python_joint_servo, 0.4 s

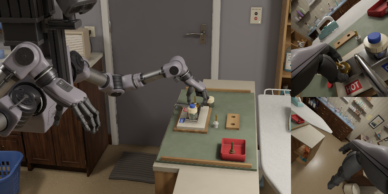R joints 50 96 120 -79 98 -150, 304 -371 417, 0 0 -100, 100 0 0, 96, tips 15 -12 123, 26 105 124, 5 106 125, -16 106 122, -40 102 103. L joints 21 50 89 51 -74 -1, 547 559 75, 0 0 -100, -100 1 0, 45, tips 19 -12 125, 23 -72 125, 5 -73 125, -11 -40 66, -27 -38 59. Torso joints 674. Base. Camera 728 -1313 927, -21 89 -40, 98 21 -4
right.servo_j([0.871, 1.672, 2.090, -1.371, 1.716, -2.620])
right.gripper.move(0.096)
right.move_thumb(0.015, -0.012, 0.123)
right.move_index(0.026, 0.105, 0.124)
right.move_middle(0.005, 0.106, 0.125)
right.move_ring(-0.016, 0.106, 0.122)
right.move_little(-0.040, 0.102, 0.103)
left.servo_j([0.374, 0.872, 1.552, 0.883, -1.291, -0.024])
left.gripper.move(0.045)
left.move_thumb(0.019, -0.012, 0.125)
left.move_index(0.023, -0.072, 0.125)
left.move_middle(0.005, -0.073, 0.125)
left.move_ring(-0.011, -0.040, 0.066)
left.move_little(-0.027, -0.038, 0.059)
torso.move(0.674)
base.move(0.000, 0.000, 0.000)

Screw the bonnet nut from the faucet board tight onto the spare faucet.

right.servo_j([0.869, 1.675, 2.089, -1.370, 1.713, -2.621])
left.servo_j([0.293, 0.807, 1.701, 0.552, -1.370, 0.444])
left.gripper.move(0.038)
left.move_thumb(0.014, -0.021, 0.124)
left.move_index(0.023, -0.073, 0.125)
